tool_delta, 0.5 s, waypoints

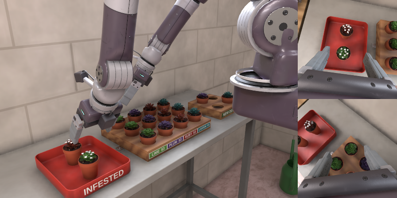R -95 287 872, -57 82 -6, -11 -1 99, 85. L -162 298 612, -39 81 44, 75 1 66, 89. Camera 1297, -1 32 95, 100 2 0

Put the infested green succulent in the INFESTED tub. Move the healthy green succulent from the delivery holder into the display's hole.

R448471426501499499509 L497517453500500500505
